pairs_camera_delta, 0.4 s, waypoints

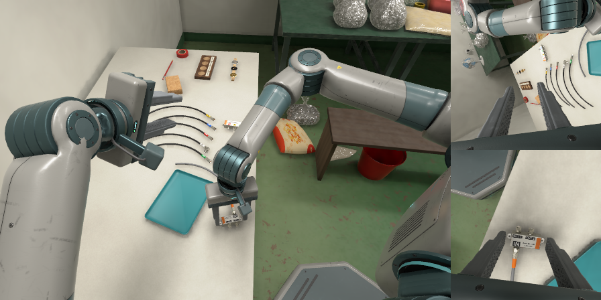R 16 200 819, 1 65 76, -98 16 -13, 72. L -106 -77 540, 30 -23 93, -29 90 32, 41. Camera 1584, 0 -65 -76

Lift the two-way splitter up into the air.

R: position x=+0 y=+10 z=+11 | L: position x=+0 y=+0 z=+0
